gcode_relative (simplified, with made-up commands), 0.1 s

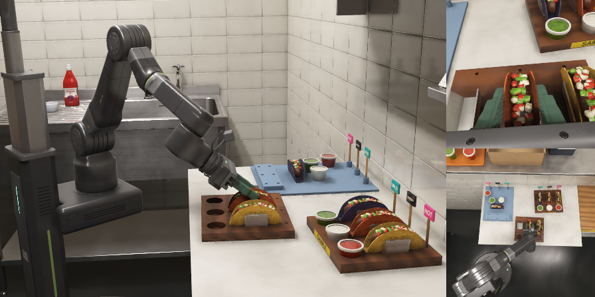R 176 -684 74, 63 -47 -62, -60 -80 0, 41. Base. Camera -702 -1663 561, 60 75 -27, 78 -63 -2

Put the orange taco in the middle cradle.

G91 G1 X0.0 Y0.0 Z0.0 A0.0 B0.0 C0.0 S54.9
